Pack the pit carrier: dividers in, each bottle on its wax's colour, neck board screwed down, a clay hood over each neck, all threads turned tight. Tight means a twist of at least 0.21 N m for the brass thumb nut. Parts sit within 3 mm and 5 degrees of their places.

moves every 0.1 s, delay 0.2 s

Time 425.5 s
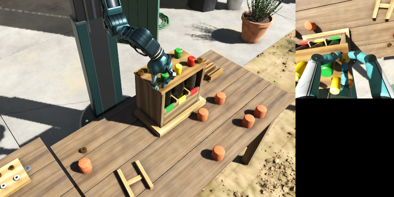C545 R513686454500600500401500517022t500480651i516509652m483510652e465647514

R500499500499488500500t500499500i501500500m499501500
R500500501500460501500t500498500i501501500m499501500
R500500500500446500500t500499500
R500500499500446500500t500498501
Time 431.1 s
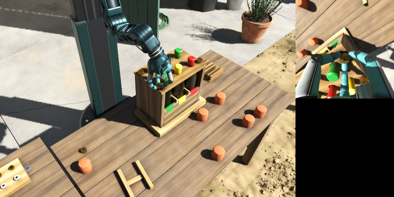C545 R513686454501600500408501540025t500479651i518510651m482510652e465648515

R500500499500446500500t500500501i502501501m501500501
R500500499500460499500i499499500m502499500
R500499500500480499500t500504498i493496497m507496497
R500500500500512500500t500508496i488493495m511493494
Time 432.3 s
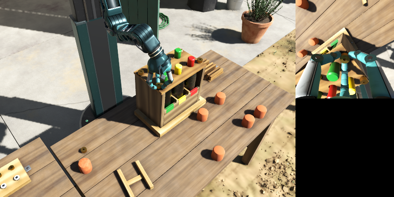C545 R513686454501600500408500540025t500479651i518510651m482510652e465648515

R500500499500446500500t500498501i502501501
R501500499501460499500t500502500i496498499m505497498
R501500500501480499500t500506498i491495496m510494496
R500500500500512500500t500510496i487493494m513492494
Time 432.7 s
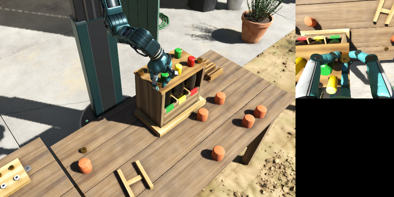C545 R512686454500600500405500469027t500478652i519511652m482511652e467643506

R500499500500540501500t500506497i491495495m510494495
R500499500500554500500t500504498i494496497m508495496
R500499500500554499500t500503499i495497498m506497497
R500499500499541499500t500501500i498499499m502499499
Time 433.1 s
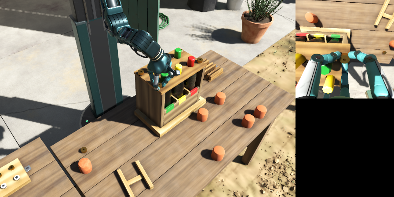C545 R513686454499600500400499496022t500480651i517510651m483510652e466646511

R500499500499521500500t500499500i501500500m499500500
R500499501500488501500
R500500501500459501500t500499500i501500500m499500500
R500500499500446500500
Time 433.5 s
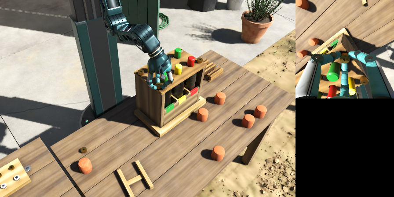C545 R513686454500600500409500541025t500479652i518510652m482510652e465648515

R500500499500446499500t500500501i502501501m500500501
R500499500500460499500i498499499m502499499
R501500500500480500500t500505498i492496497m508495497
R500500500500512500500t500509496i488493494m512493494
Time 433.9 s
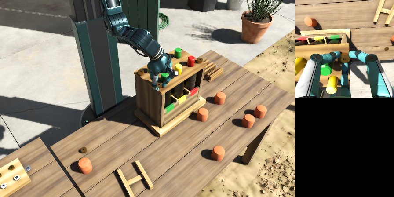C545 R513686454500600500405500469027t500478652i519511652m482511652e467643506

R500500500500540500500t500505498i494496498m507496497
R500499501500554500500i494496497m508495496
R500499501500554500500i495497498m507496497
R500499500500541499500t500502499i498499499m502499499
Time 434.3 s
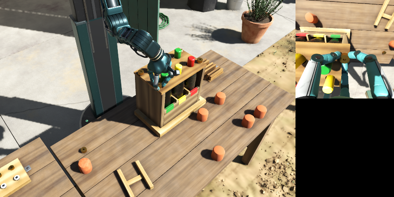C545 R513686454500600500400500496022t500480651i516510651m483510652e466646511

R501499500500521499500t500500499i500500499m499500500
R500500501500488500500t500499500i501500500m499501500
R500500501499459501500t500498500
R500500499499446500500t500499500
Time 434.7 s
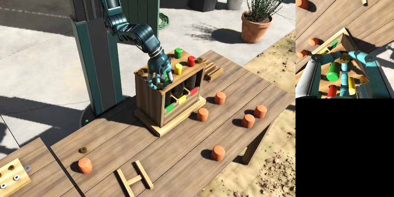C545 R513686454500600500409500541025t500479651i518510651m482510652e465648515

R500500499500446500500t500498501i502501501m500500501
R500500499501460500500t500502500i497498499m504498499
R501500500501480500500t500507498i491495496m509495496
R500500500500512500500t500511496i487492494m513492493
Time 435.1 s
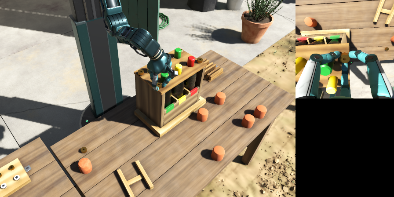C545 R512686454500600500405500469027t500477652i519511652m482511652e467643506

R500499500500540500500t500505498i493496497m509495496
R500499501500554500500
R500499501500555500500t500503499i496498498m506496497
R500499501499541499500t500501499i498499499m502499499
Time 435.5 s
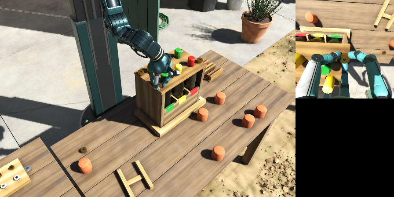C545 R513686454499600500400499496022t500480651i516509651m483510652e466646511

R501499500499520499500t500500499i500500499m499500500
R500499500499488500500t500499500i501500500m499501500
R500500500500460501500t500499500m499501500
R500500500500446501500
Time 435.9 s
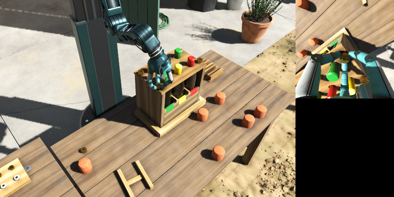C545 R513686454500600500408500540025t500479651i518510651m482510652e465648515

R500500499500446500500t500500501i502501501m501500500
R500500499500462499500t500501500i498499500m503498499
R501500500500479499500t500505499i493496497m508496497
R500500501500492500500t500508497i489493495m511493495
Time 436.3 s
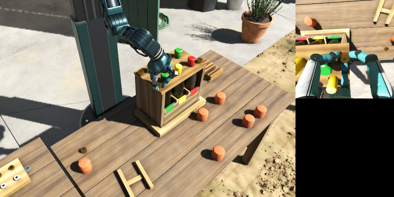C545 R513686454500600500405500470026t500478652i519511652m482511652e467643506

R500499500t500505498i492496497m509495496
Rt500505498
hold
R500499500500503500500t500504498i494496497m507496497
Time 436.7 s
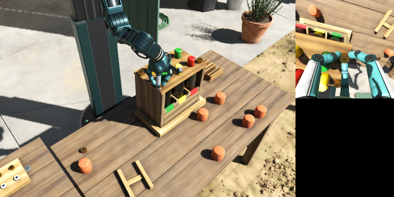C545 R513686454500600500409500459022t500480652i517510652m483510652e468642505

R500500500500521500500
R500500500500541500500i495497497
R500500501500552500500t500503499i495497498m507496497
R500500501500553500500i496498498m505497498
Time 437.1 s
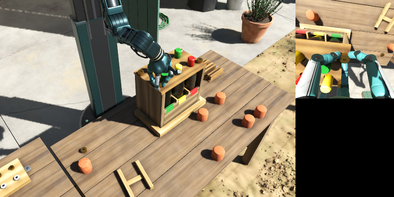C545 R513686454500600500401500487022t500480651i516510651m483510652e466645509

R500500500500540499500t500501500i498499500m502499500
R500500500500520499500t500499500i500500499m499500500
R500500500500488500500i501500500m499501500
R500500501500459501500t500498500i501501500
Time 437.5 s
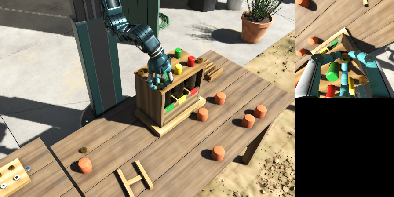C545 R513686454501600500409501542024t500479652i517510652m482510652e465649516

R500500500499445501500m499501500
R500500499500446500500t500501501i501501501m501500501
R501500499500460499500t500504499i495497498m506497498
R501500500500480499500t500510496i487493494m513492494
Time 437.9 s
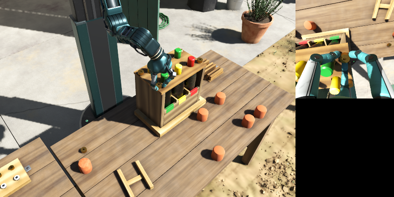C545 R512686454499600500403499476027t500478652i519511652m481511652e467644508

R500500500500512500500t500511495i485491493m516491492
R500499500501541501500t500506497i491495496m510494495
R499499501500555500500t500505498i493496497m509495496
R500499501500554499500t500503499i495497498m506496497
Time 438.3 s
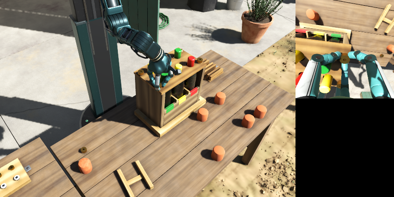C545 R513686454499600500401499486022t500481651i516509651m483510652e466645509

R500499501500540499500t500501499i498499499m502499499
R500499501499521500500t500500499i500500499m499500500
R500500501499488500500t500499500i500500499m499501500
R500500501500460501500t500498500i501501500m498501500
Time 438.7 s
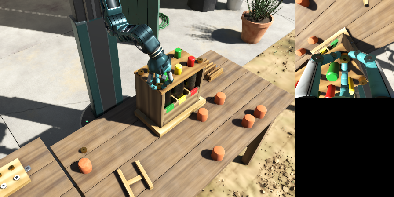C545 R513686454500600500409500542024t500479651i517510652m482510652e465649516

R500500500500446500500t500499500
R500499499500446500500t500498501i501501501m501500500
R501499499500460499500t500505498i493496497m509495496
R501500499500480500500t500512495i484491492m517490491
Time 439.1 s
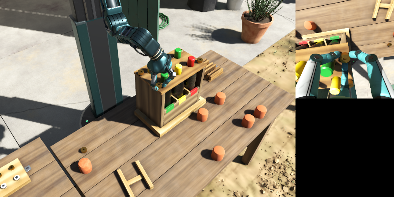C545 R512686454500600500403500477028t500478651i519511652m481511652e467644508

R500501500500512500500t500517492i479488487m522487487
R500500500500540500500t500512495i484491491m517490490
R500499500500554500500t500507498i489494495m513492494
R500499500500554500500t500505498i492496496m509495496
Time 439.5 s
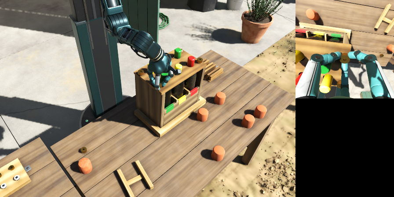C545 R513686454500600500401500486021t500481650i516509651m484509651e466645509

R500499500500541499500t500502499i497498499m503498499
R500499500500521499500t500500499i500500499m500500499
R500500500500488500500t500499500i501500500m499500500
R500500501499459501500t500500499
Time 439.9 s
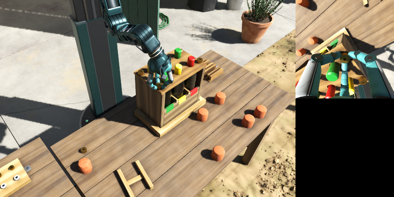C545 R513686454501600500409500542023t500480651i517510651m483510652e465648516

R500500500499446500500
R500500499500446500500t500499501m501499500
R500500499501460500500t500504499i492495497m509495496
R501500500501480500500t500512496i484491492m517490491
